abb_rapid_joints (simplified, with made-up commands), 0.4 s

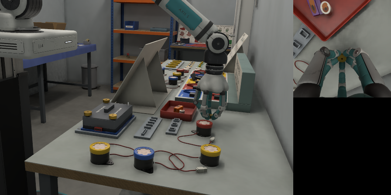R joints -7 66 62 0 52 13, 739 87 838, 0 0 -100, 99 -11 0, 20, tips 0 -19 146, 17 -6 146, 10 14 146, -10 14 145, -17 -6 146. Torso joints 734. Base. Camera 758 -904 1168, -24 93 -28, 97 26 4
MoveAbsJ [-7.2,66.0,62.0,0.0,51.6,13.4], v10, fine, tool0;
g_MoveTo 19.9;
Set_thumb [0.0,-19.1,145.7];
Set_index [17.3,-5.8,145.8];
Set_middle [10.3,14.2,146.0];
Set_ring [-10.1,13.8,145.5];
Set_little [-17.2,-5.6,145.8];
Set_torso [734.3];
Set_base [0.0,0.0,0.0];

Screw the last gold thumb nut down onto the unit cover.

MoveAbsJ [-5.1,50.8,83.7,-0.3,45.1,-26.8], v300, fine, tool0;
g_MoveTo 4.9;
Set_thumb [0.0,-10.6,141.2];
Set_index [4.8,-1.3,139.3];
Set_middle [2.8,3.2,139.5];
Set_ring [-3.6,5.3,140.0];
Set_little [-4.7,-2.6,139.3];
